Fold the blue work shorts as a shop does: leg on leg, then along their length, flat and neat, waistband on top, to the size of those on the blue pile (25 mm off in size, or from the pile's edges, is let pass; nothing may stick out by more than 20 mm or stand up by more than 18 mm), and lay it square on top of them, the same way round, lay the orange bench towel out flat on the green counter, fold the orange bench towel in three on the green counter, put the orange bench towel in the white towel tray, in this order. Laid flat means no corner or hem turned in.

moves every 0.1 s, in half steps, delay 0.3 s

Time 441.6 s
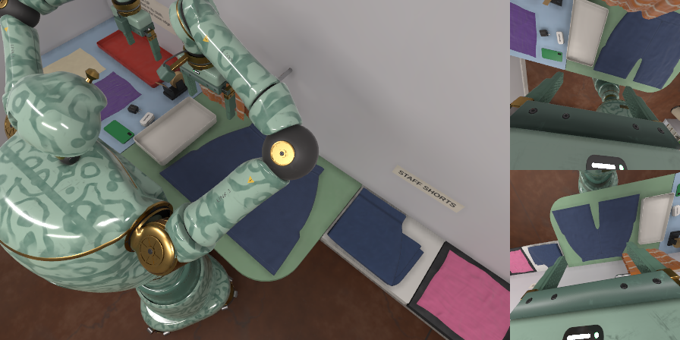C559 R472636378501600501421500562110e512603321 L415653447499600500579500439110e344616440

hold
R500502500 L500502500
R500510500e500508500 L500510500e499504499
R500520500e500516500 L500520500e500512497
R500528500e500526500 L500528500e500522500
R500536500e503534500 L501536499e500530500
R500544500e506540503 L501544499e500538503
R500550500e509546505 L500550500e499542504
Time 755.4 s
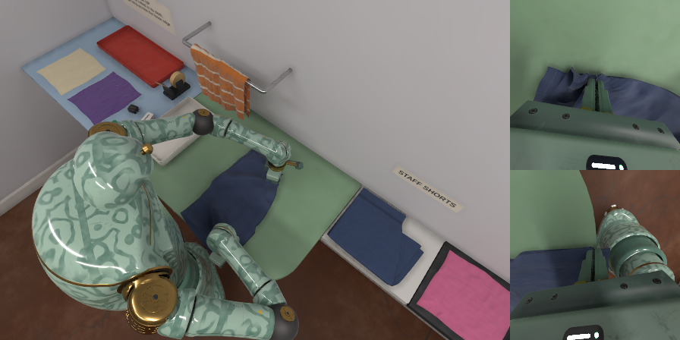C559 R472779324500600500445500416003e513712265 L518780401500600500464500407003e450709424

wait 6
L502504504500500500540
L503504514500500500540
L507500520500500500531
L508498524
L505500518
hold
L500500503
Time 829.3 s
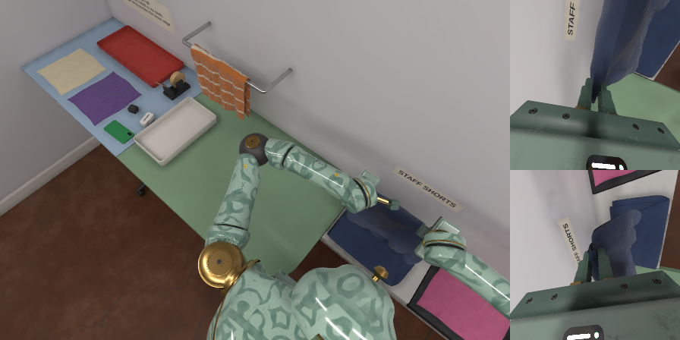C559 R624708325541579546448561440013e646668242 L583708358540579547449562440012e499674369

R536498532508502494500 L537498531505500494500
R534498531508502494500 L536498532507500495500
R531498528507500495500 L531498528507502495500
R527498524506500497500 L527498524505502494500
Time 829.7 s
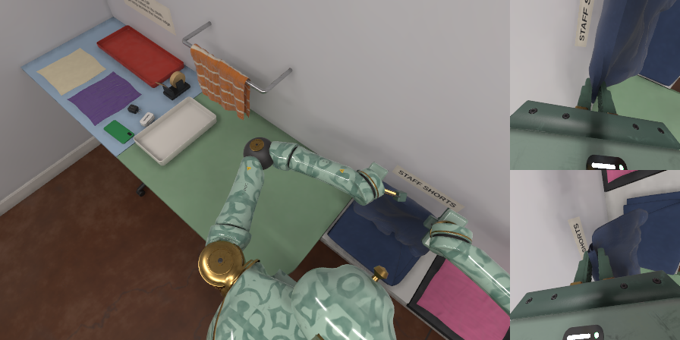C559 R631708332543576549451565443013e646671243 L590708365543575549451566443012e501677369

R519496517504500496500 L518496519
R513498512503500497500 L513496512503500497500
L506498505503500497500
hold
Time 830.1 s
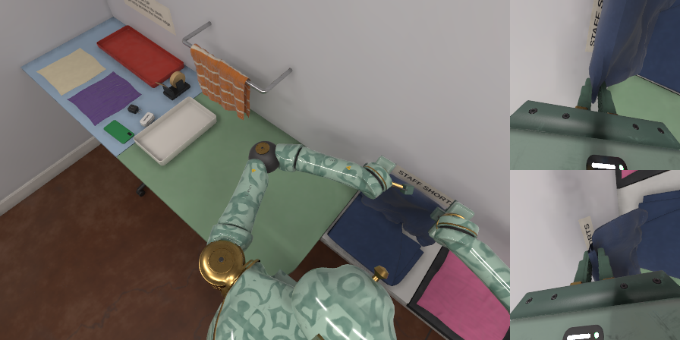C559 R638708339546572552452570446013e646674245 L598708372546572552452570446012e505680368

R499496499
hold
hold
hold
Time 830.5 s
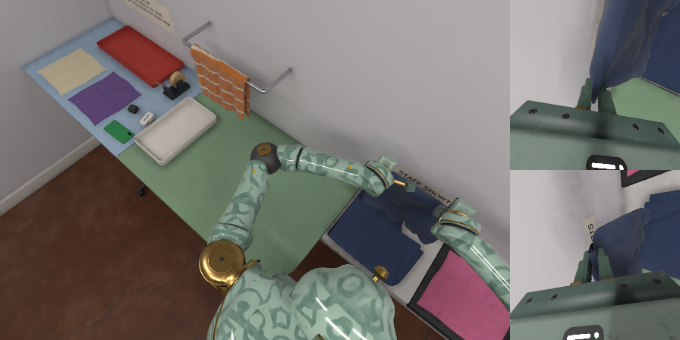C559 R640708340547571553453571447013e646675245 L600708373547571553453571447012e505681368

L500496497
hold
R500496497 L499496499
hold
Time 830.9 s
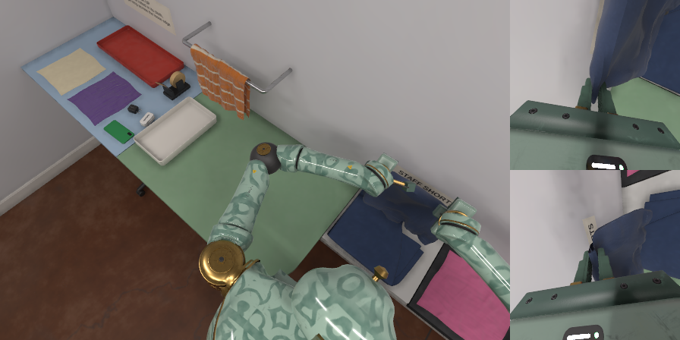C559 R640708340547571553453571447013e646675245 L599708373547571553453571447012e505681368

hold
hold
hold
hold
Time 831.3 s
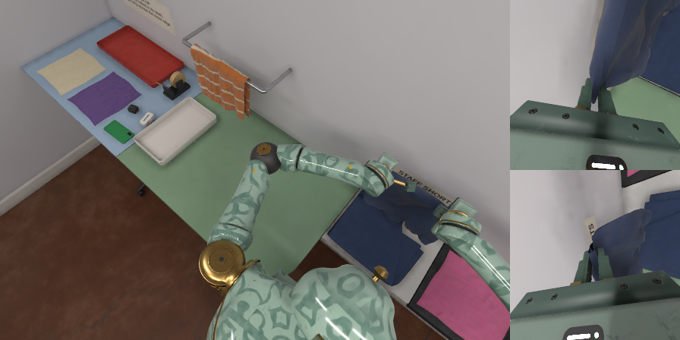C559 R640708340547571553453571447013e646675245 L600708373547571553453571447012e505681368

hold
hold
hold
R502498504501500499500 L503498503
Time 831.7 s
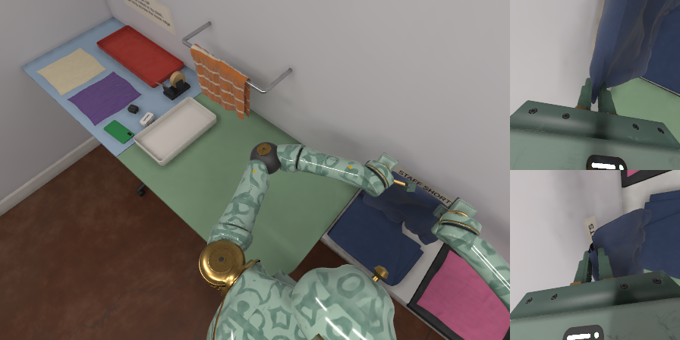C559 R640708340547571553453571447013e646675245 L600708373547571553453571447012e505681368

R508498510 L506498508501500499500
R513500515503500497500 L511500515503500497500
R515500519506500497500 L515500519506500497500
R518502522506500497500 L517502520506500497500
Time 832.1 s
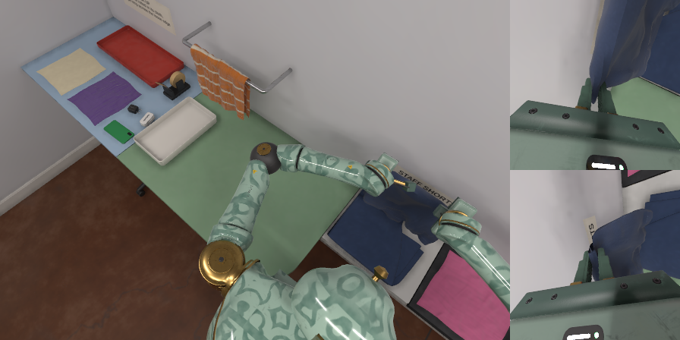C559 R640708340547570553454571447013e645675246 L600708373547571553453571447012e506681368

R520504523506500497500 L518504522504500496500
R520506523505500494500 L518504522505500494500
R518506522505500494500 L517506520505500494500
R515508519504500496500 L515508519504500496500
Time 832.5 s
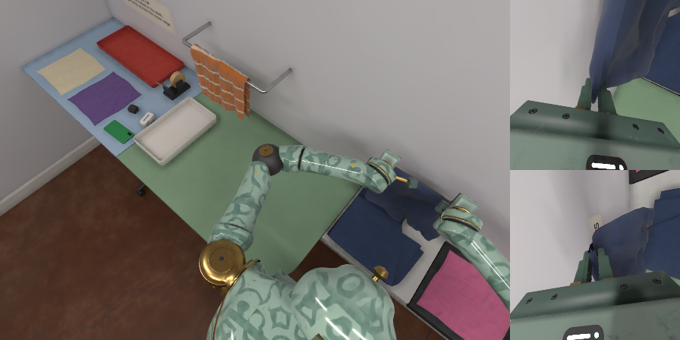C559 R644708345548568555455573449013e645677248 L604709378548568555455573449012e507683367

R515510516506500497500 L514510518506500497500
R513518515506500497500 L513518515506500497500
R512524514504500496500 L513524512504500496500
R509526511 L509526511
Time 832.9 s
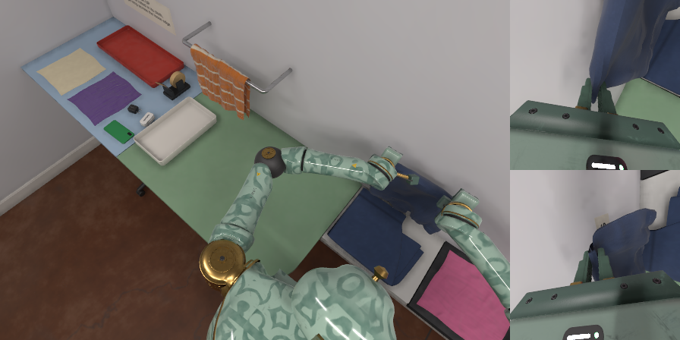C559 R648710350551565557457576451013e644680250 L608711383550565557457576451012e509685366

R503528506503500497500 L503526506503500497500
R500530500 L500528500
R500528497 L499530499
R500526497 L499528499
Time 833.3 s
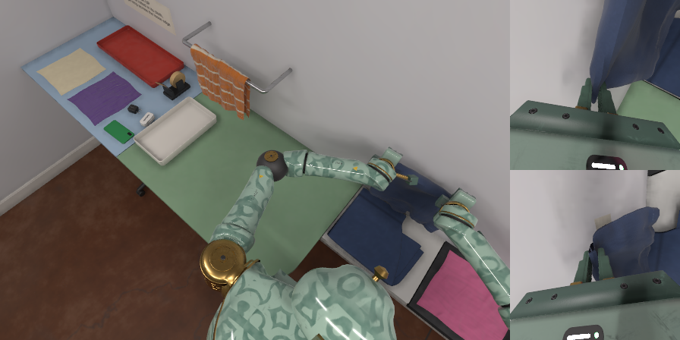C559 R651716353552562558459578453013e644684251 L610716386552562559459578453012e510689366

R499524499 L497524500
R499518499 L499516499
R499512499 L499512499
hold
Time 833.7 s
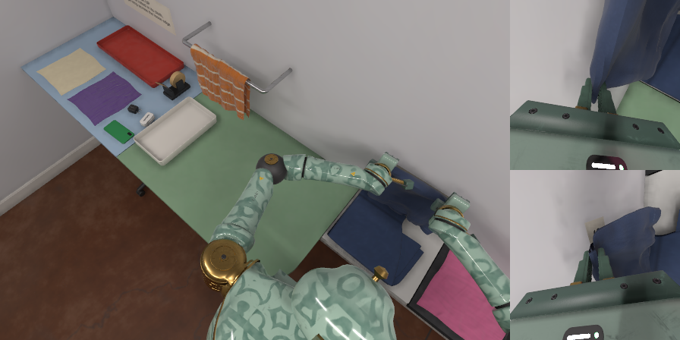C559 R651723353552561559460579454013e643687251 L610723386552562559459579454012e509693365

hold
hold
hold
hold
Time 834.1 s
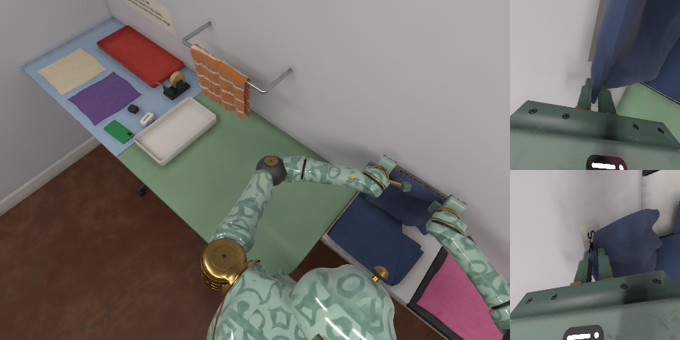C559 R651725353552562559460579454013e643688251 L610725386552562559459579454012e509694365

hold
hold
hold
R500502497 L499502499
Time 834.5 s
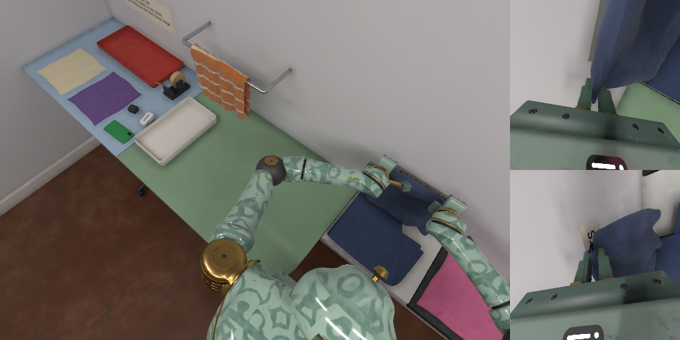C559 R651725353552562559460579454013e643688251 L610725386552562559459579454012e509694365

R498508496 L499508499
R496514496 L497514497501500499500
R496516496503500500500 L497516494
R494520495 L494520492501500499500
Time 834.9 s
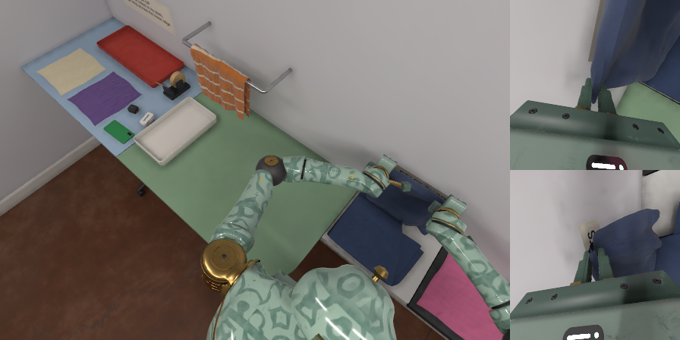C559 R651726353552561559460579454013e643689251 L610726385552562559459579454012e509694365

R492520490501500499500 L492522490
R491520489 L491520489501500499500
R490520488501502499500e501506496 L490518488
R488518486 L488518486501500499500
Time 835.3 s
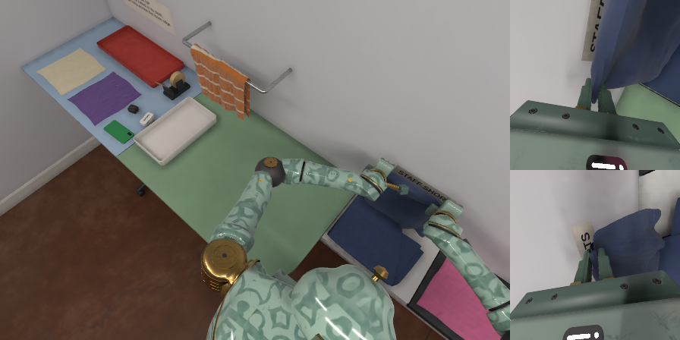C559 R650730352552561560460579455013e644692250 L609730384553561559460579455012e508697365

R487516485501500499500 L487516485
R486514482 L485514484503500500500
R485512481501500499500 L484514482503500500500
R485512481501500499500 L485510481501500499500
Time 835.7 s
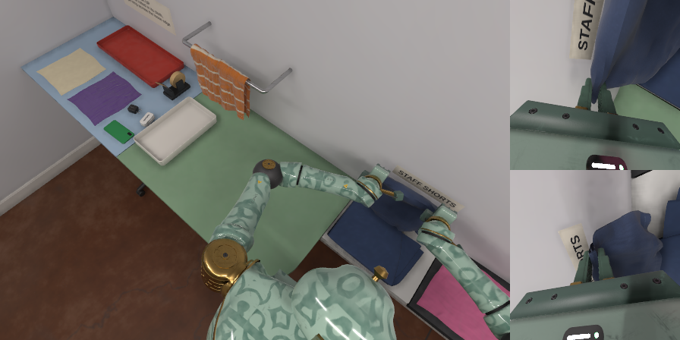C559 R648734349553560560460580456013e644693248 L607735382553560560461580455012e506700365

R485510481501500499500 L484508482501500499500
R482508481501500499500 L482508481501500499500
R481506480 L482508481
R483506480501500499500 L483506480501500499500
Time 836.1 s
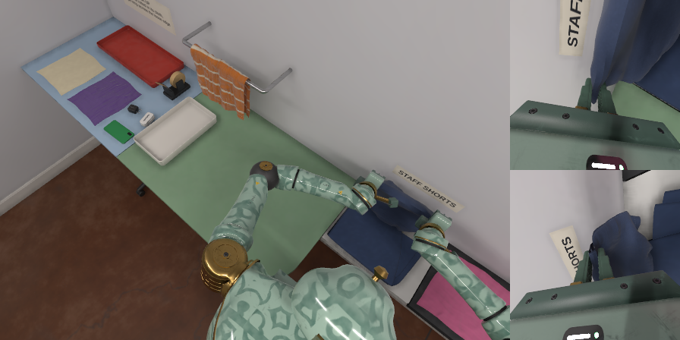C559 R645737345554559561461581456013e645696246 L604737378554559561461581456012e503703365

R483508480 L483508480
R483510480 L484510482
R484510482501500499500 L484510482
R485510484 L484510482501500499500
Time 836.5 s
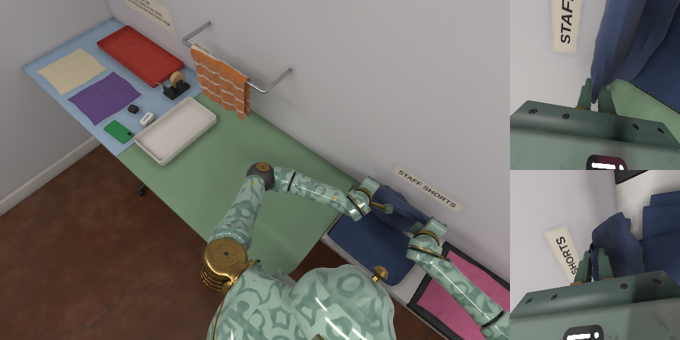C559 R641739341554558561462582457013e645698243 L600739374555558561462582457012e501705365

R484510482 L485512481
R485512481 L485512481e496506499
R485514481501500499500 L486512482503500500500
R488512484 L487510485
